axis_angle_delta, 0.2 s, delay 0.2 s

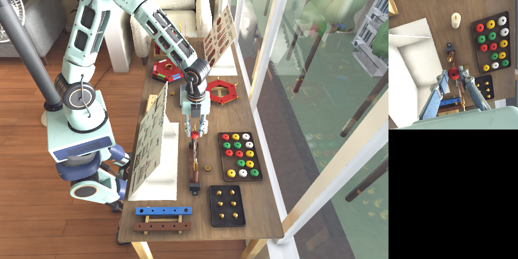R 401 -190 193, 0 0 -100, 93 -37 0, 33. Base. Camera 140 -758 921, 27 60 -75, 92 -39 2

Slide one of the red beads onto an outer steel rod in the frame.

position: 0.0 0.1 -6.9; gripper: 1.9
